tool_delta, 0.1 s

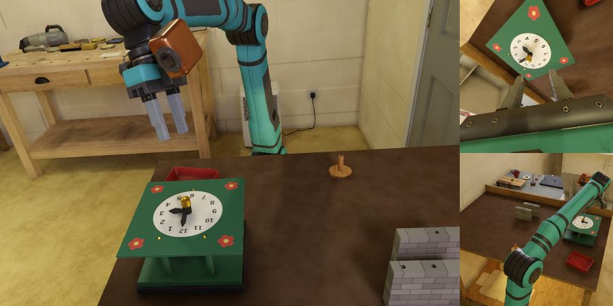R -135 292 590, 18 92 -34, 47 22 85, 45. Base. Camera 1453, -5 51 86, 99 10 0

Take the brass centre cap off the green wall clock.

R489494566529520482489 B500500500
